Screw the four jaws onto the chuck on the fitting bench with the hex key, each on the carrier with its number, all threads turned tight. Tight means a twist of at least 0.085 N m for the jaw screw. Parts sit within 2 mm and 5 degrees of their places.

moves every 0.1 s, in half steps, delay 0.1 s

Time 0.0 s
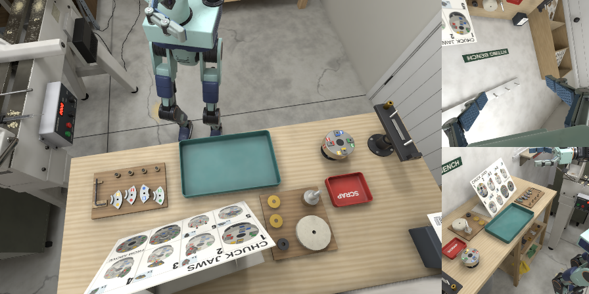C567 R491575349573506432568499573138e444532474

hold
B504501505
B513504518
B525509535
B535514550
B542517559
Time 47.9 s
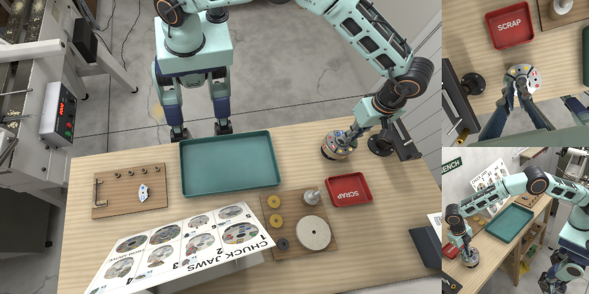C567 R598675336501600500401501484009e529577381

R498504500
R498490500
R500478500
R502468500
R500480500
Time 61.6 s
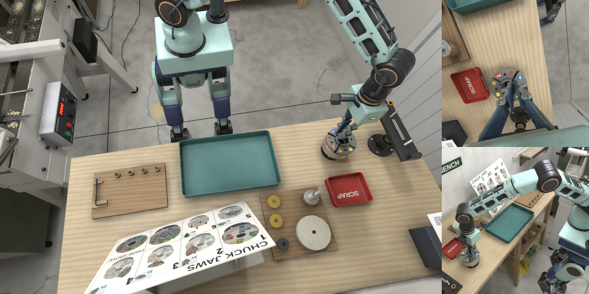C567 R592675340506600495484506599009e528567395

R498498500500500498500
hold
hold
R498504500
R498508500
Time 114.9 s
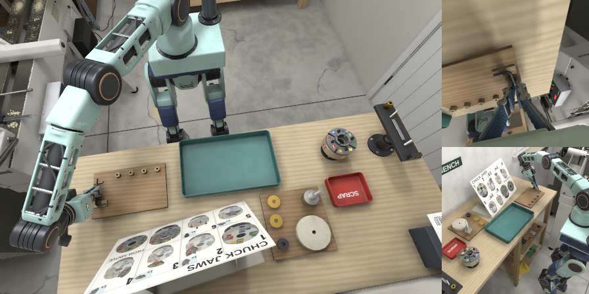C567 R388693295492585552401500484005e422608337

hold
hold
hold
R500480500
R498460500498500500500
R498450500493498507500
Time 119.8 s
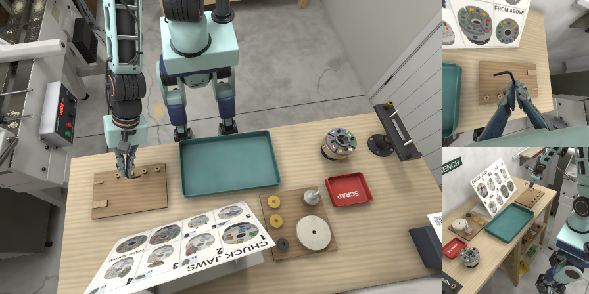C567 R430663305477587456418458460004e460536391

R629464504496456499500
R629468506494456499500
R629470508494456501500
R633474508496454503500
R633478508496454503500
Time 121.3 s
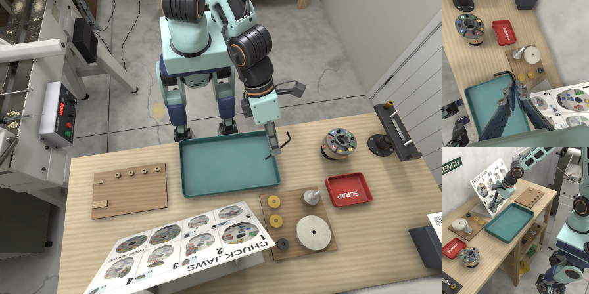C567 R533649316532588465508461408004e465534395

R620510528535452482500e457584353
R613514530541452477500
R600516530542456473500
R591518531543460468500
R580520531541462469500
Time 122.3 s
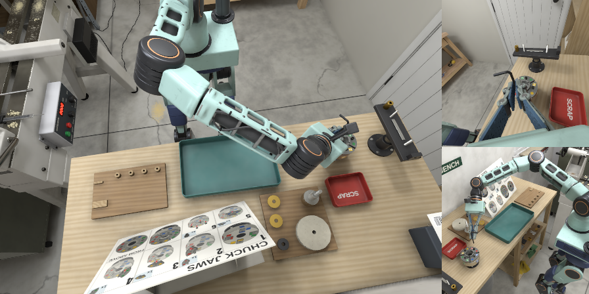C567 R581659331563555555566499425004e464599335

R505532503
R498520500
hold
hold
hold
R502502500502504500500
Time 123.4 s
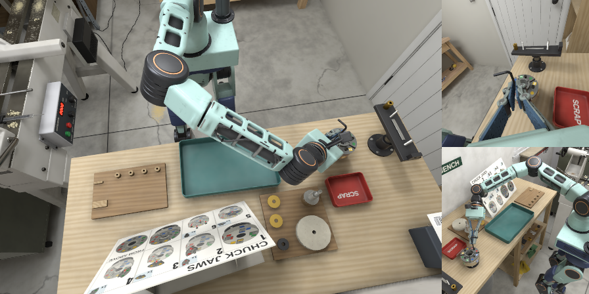C567 R582665331565553554563501423004e464603334

R500508500
R500506500
R500506500
hold
hold
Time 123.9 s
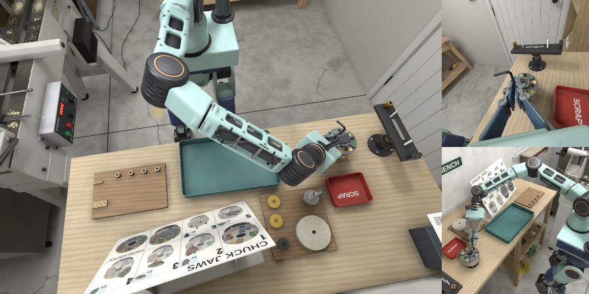C567 R582667331565553554563500423004e464604334

R500502500500500500524
hold
hold
hold
hold
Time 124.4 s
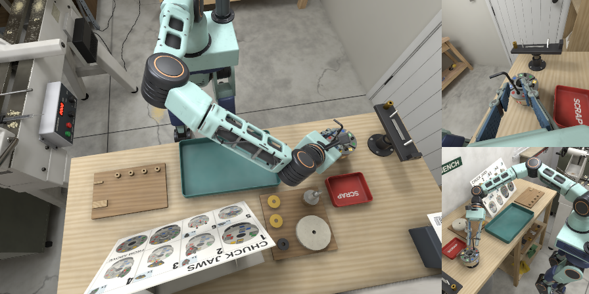C567 R582667331566553554563500423030e464604334

hold
R493494495
R481484485
R474468478488494500500
R474452476468484501500
R481442483452472504500
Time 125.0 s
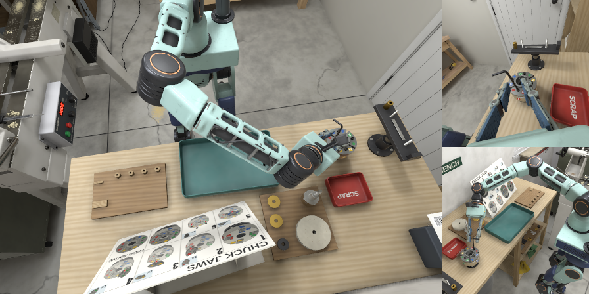C567 R579663328565555553564498424030e462601335

R490440490441460508500
R498448500435452509500
R505460507435448509500
R508470513439444510500
R513478516441438512500
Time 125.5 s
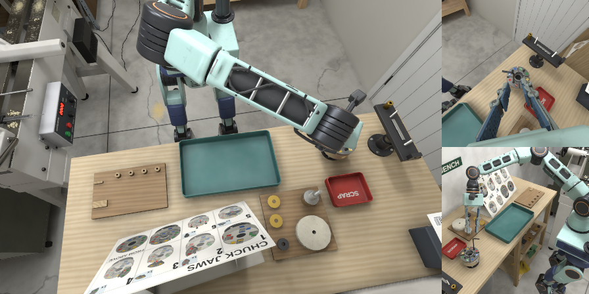C567 R577649327541585532590468469030e472575345

R516486520445434511500
R516494524450432515500
R516498524454434518500
R518502523459438519500e551484526
R516504520467446518500
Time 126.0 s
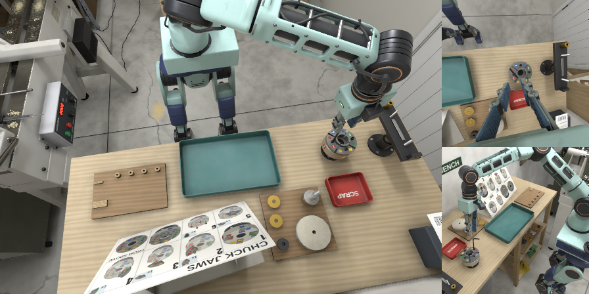C567 R580647333518598507591480535030e484567352

R511504516476458514500
R506502511486474511500
hold
R502500500
hold
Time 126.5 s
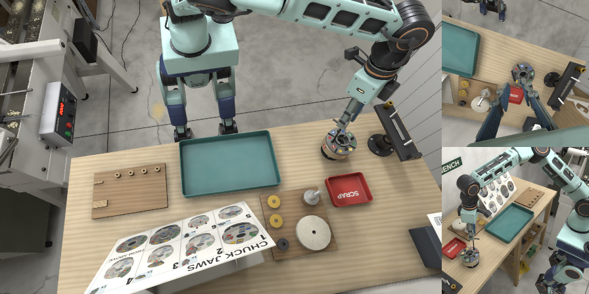C567 R583647336507599492575500566030e493566356

hold
R500518502500498498490
R498534502
R500540500
R502536500
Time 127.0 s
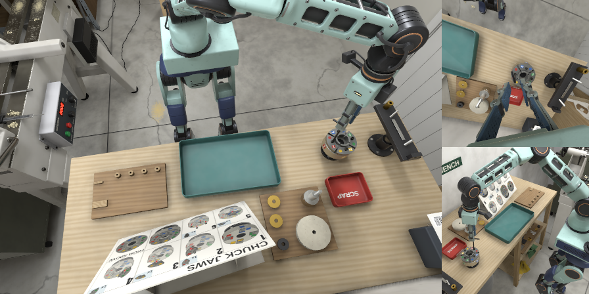C567 R583652336508599492575500566020e493567355

R502534498
R502530498
R502518500
hold
hold
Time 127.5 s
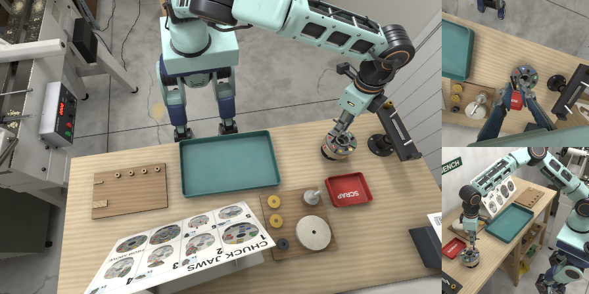C567 R583659336508599492575500566020e494570354

R500500500500498500480
hold
hold
hold
hold
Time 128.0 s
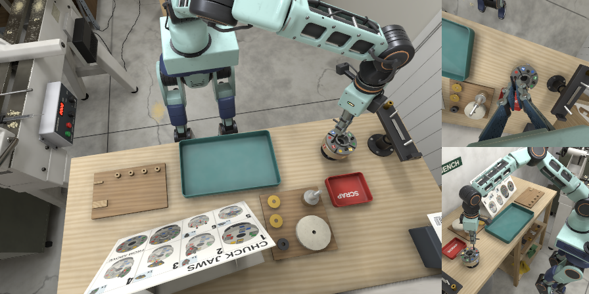C567 R583659336508599492574500567004e494570354

hold
hold
hold
R507500493510500509500
R510502486517500515500
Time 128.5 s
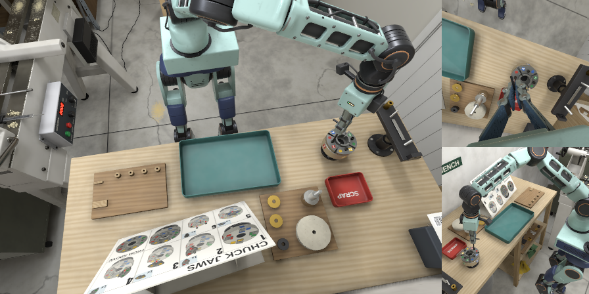C567 R584659335506600494574500567004e496572353

R509506490512500512500
R502504498503500504500
hold
hold
R500504498502546500500
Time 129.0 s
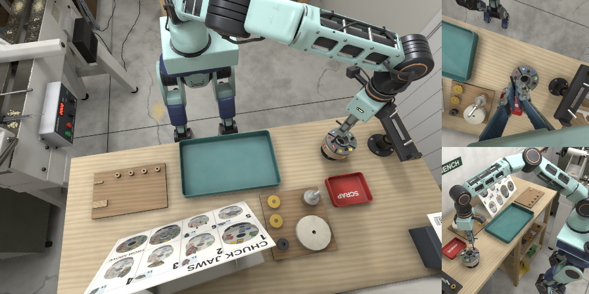C567 R585659334500600500574500567004e500576352

R500504498500594500500
R500502500498610500500e509482517
R500502500498610500500
R500502500500610500500
R500502500500610500500
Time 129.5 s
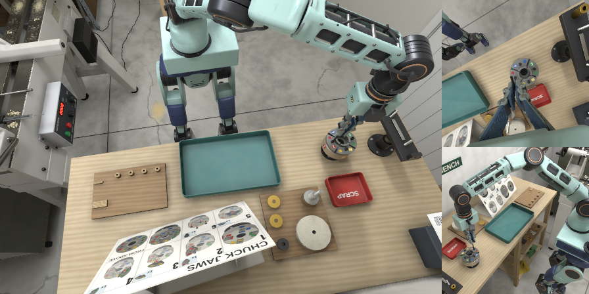C567 R585659334500600500599500487004e502572356

R500502500498610500500
R500502500498610500500
R500502500500610500500
R500502498500612500500e511488516
R500502500500610500500
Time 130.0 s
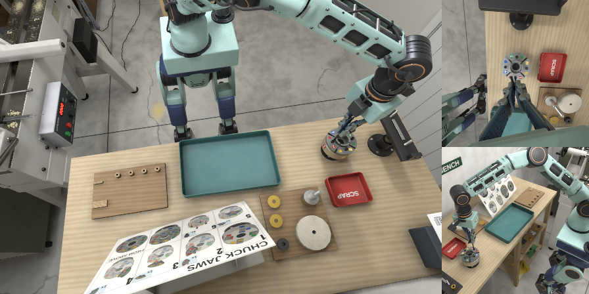C567 R585659334500600501528500404004e506566363

R500502500498610500500
R500500500498610500500
R500500500500610500500
R500500500500610500500
R500500500500610500500
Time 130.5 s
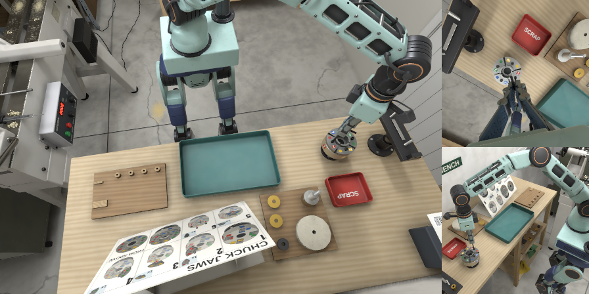C567 R585659334501600501439501421004e509563368

R500500500498610500500
R500500500498610500500e513494518
R500500500498610500500
R500500500500610500500
R500500500500610500500
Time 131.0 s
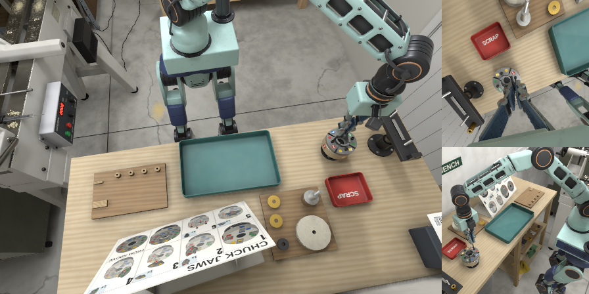C567 R585659334500600501403500524004e513561375

R500498500498600500500
R498492502498554500500
R498484502500498500500
R498486502500446500500
R500496498500408500500
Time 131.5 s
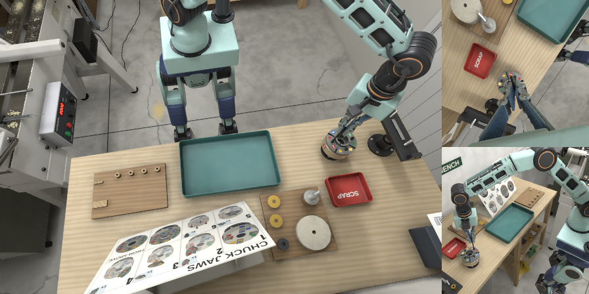C567 R585657334500600500417500556004e515559378

R502502500502392502500
R500502500502390502500
R500500500500390500500
R500498500500390500500e481510475
R500500500500390502500
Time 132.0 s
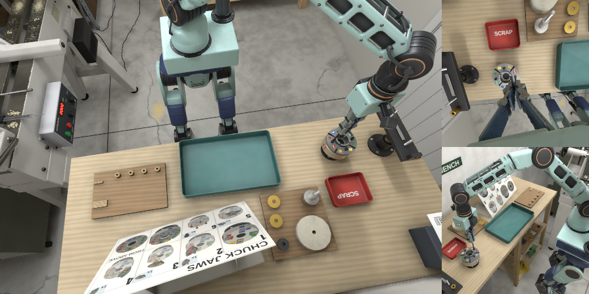C567 R585657334500600500409500459004e511560373

R500502498502390502500
R500500500502390500500
R500500500500390500500
R500502500500390500500
R502502500500390500500
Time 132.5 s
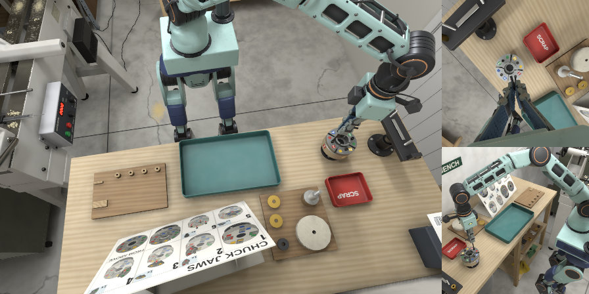C567 R585657334500600500500500400004e507564365

R500500500500390500500e485516472
R500500500500390502500
R500500498500392502500
R500500500502390500500
R500500502502390500500
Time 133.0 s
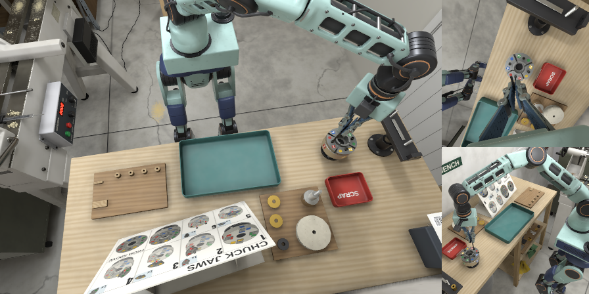C567 R585657334500600500581500441004e504568360

R498502500500390500500
R500500500500390500500e490522477
R500500500500398500500
R500506500500436500500
R500510500
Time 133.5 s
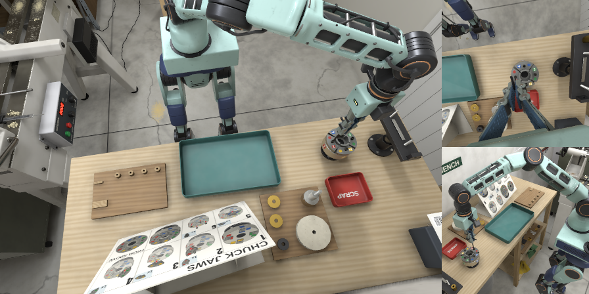C567 R585658334500600500593500537004e501573354

R502510500
R500510500500500500500
hold
hold
R500504502500546500500
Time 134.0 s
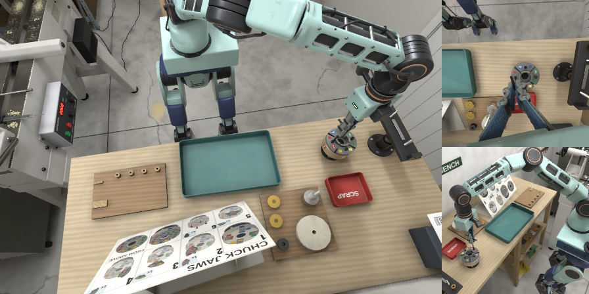C567 R585659334500600500592500538004e501574354

R500502502500594500500
R500502502500610500500
R500502500500610500500e511486516
R500502500500610500500
R500502500500612500500
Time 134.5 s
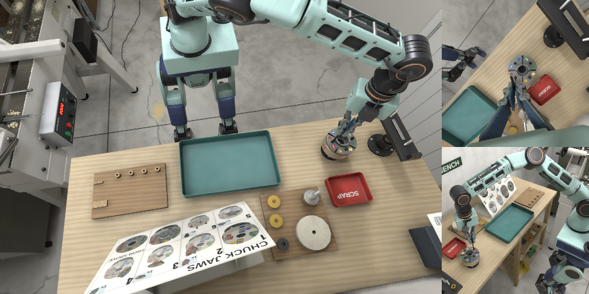C567 R585659334500600500584500446004e503569359

R500502502500610500500
R500502502500610500500
R500502500500612500500
R500502500500612500500
R500502500500608500500
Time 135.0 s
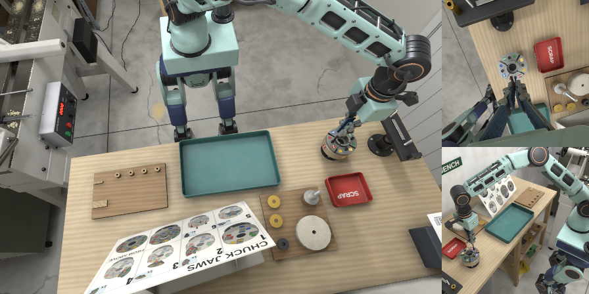C567 R585659334501600500504500400004e506565364

R500502502500608500500e511492516
R500500502500610500500
R500500500500612500500
R500500500500612500500
R500500502500610500500
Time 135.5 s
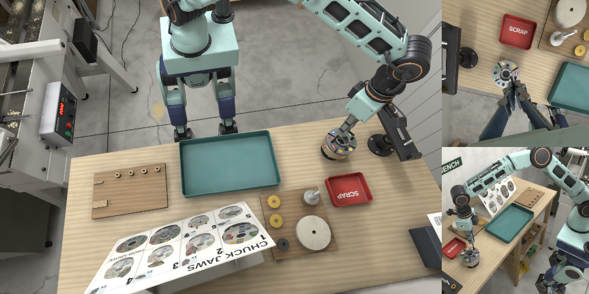C567 R585660334500600500411500455004e511562371

R498500502500608500500
R498500502500608500500
R500500502500610500500
R500500502500610500500
R500500502500610500500
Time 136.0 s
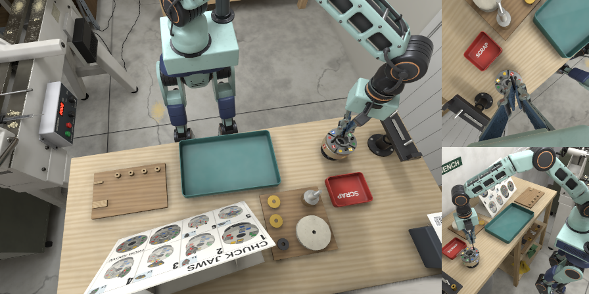C567 R585660334501600500416500554004e515560378

R500498502500602500500
R500492502500554500500
R500484502500498502500e493498495
R498486502500444502500
R497496496502408500500
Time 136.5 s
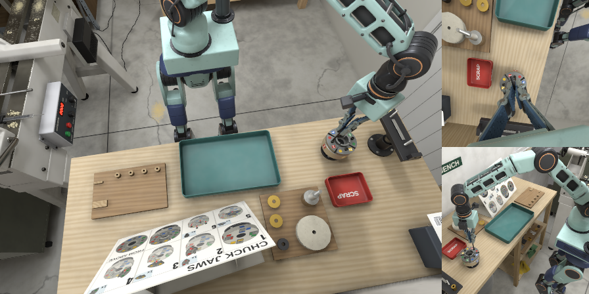C567 R585657335500600500433500575004e516559379

R500500498502394500500
R500500498500390500500
R500500500500390500500
R502500500502390502500
R500502500502390502500
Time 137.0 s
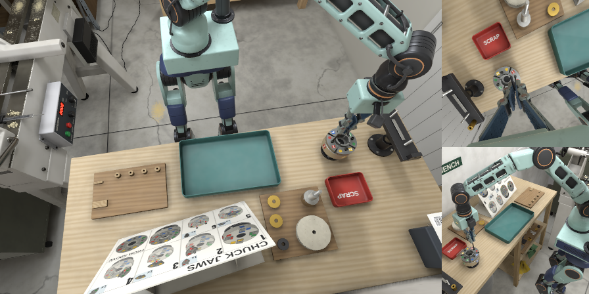C567 R585657334500600500402500481004e512561373

R500500498500390500500
R500500500500390500500
R500500500500392500500e485512474
R500502500500390500500
R500500500502388502500
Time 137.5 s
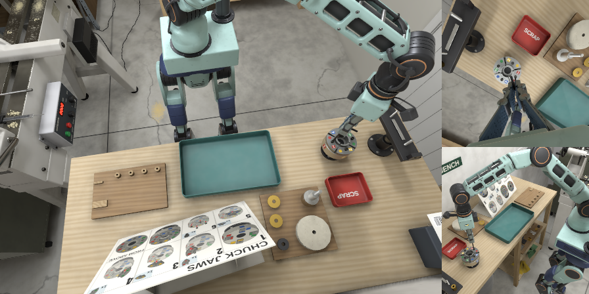C567 R585658334501600500467500406004e507563367

R500500500502390502500
R502500500500390500500
R498500500500390500500
R498500500500390500500e485518474
R502500500500390500500
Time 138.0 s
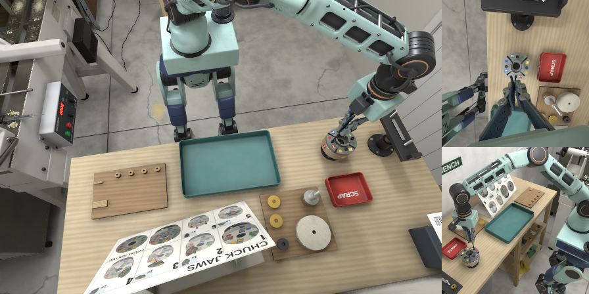C567 R585657334500600500557500418004e505566363

R500502498500390500500
R500500500500392500500
R500502502500398500500
R500504500500436500500
R500508500500478500500
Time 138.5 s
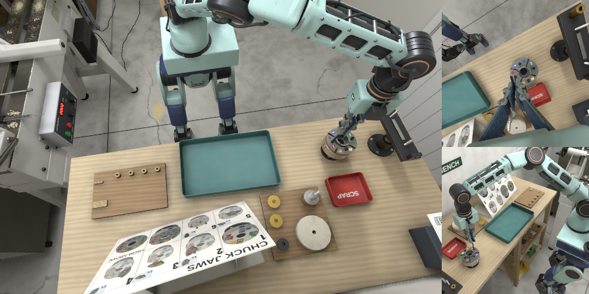C567 R585658334501600500600499501004e502571357

R500510500500496500500
R500510500
R500508502
hold
hold
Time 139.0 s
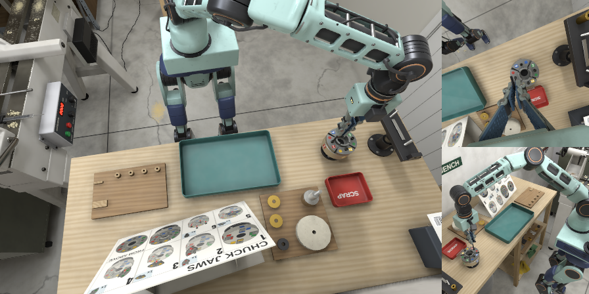C567 R585659334501600500600499505004e502572356

R500502500502546500500
R500502500502592500500e508490511
R500502502500610500500
R500502502500610500500
R500502502500608500500
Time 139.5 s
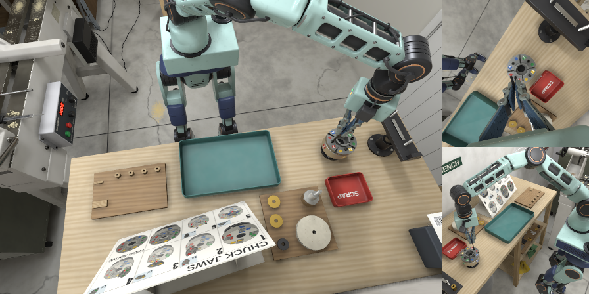C567 R585659334501600500582499443004e503569359

R500502502500608500500
R500502502500610500500
R500502500500610500500e513490518
R500502500502610500500
R500502500502610500500
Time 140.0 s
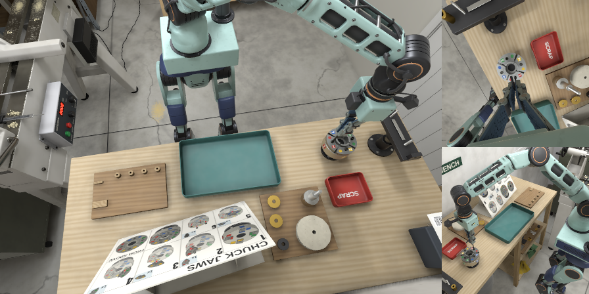C567 R585660334501600500492500400004e507565365

R500502502500610500500
R500500502500610502500
R500500502500612500500
R500500502500610500500
R500500502500610500500
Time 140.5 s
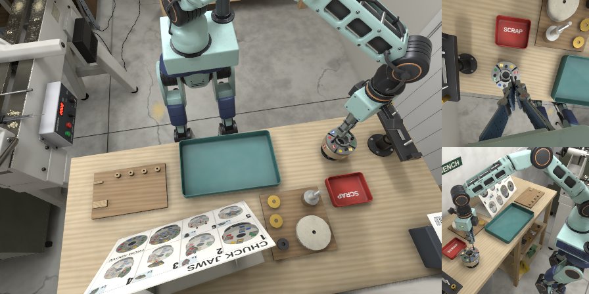C567 R585660334501600500406501466004e511561373

R500500500500612500500e513496516
R500500502500610500500
R498500502500608500500
R498500502500610500500
R498500502500612500500
